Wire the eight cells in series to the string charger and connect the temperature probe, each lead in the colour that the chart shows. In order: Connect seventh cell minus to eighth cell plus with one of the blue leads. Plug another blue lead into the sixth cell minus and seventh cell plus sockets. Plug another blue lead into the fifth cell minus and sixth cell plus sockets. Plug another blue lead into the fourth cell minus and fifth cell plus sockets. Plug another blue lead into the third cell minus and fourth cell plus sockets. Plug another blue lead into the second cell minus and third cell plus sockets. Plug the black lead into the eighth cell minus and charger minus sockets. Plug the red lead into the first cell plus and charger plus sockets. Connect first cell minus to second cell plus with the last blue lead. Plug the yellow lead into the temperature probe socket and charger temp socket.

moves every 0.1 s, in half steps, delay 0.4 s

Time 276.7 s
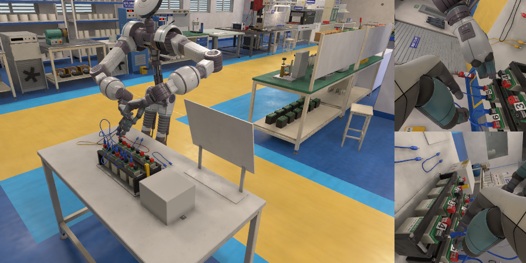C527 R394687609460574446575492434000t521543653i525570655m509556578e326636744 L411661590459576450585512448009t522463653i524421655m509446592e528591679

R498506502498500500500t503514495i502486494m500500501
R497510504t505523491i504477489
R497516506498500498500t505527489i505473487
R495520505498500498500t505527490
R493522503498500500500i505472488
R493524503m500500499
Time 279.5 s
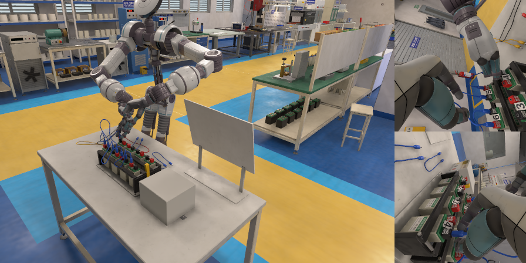C527 R394690610461573444575490434006t519540652i523578655m509555581e325640746 L411661590459576450585512448009t522463653i524421655m509446592e528591679

R520484528t501500500e491500507
R526468537m499500503e487500508
R531456544e485498506
R535436546e484490501
R537422547m500500501e477462490
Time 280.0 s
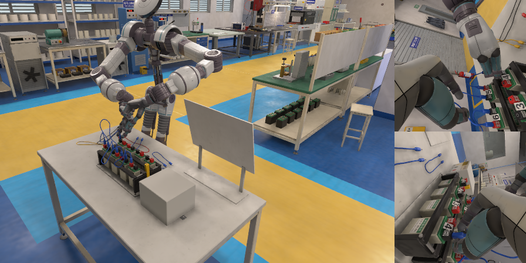C527 R395690611461573444575490434008t521538653i523579655m509555589e324640747 L411661590459576450585512448009t522463653i524421655m509446592e528591679

R535420546e475442480
R532426542e481448481
R523446530e492470487
R515464519e497486491
R507482507e499492496
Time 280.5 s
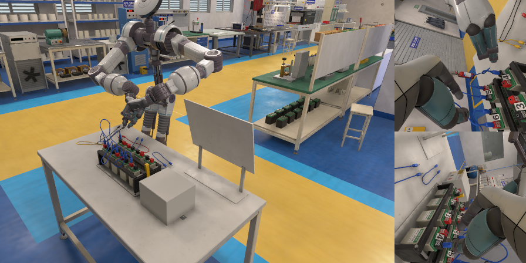C527 R403676623461573443575489435008t521538653i523579655m508554592e320637747 L411661590459576450585512448009t522463653i524421655m509446592e528591679

hold
R500500500
hold
R500502502t500499500i500501500
R499508506502496498500
